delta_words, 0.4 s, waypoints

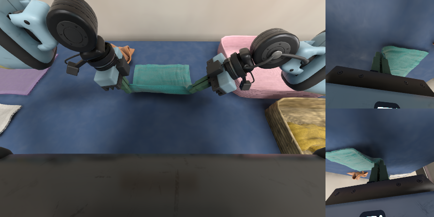R 109 307 251, -65 76 7, -2 7 -100, 3. L -124 305 249, 18 98 7, -1 -7 100, 3. Base. Head 0 61. Camera 377, 0 87 48, 100 0 0

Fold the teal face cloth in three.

R down 10 away 10 tipnear 6 ccw 4 tipright 2 close 3 L down 10 away 10 tipnear 8 cw 2 close 2 B500500500
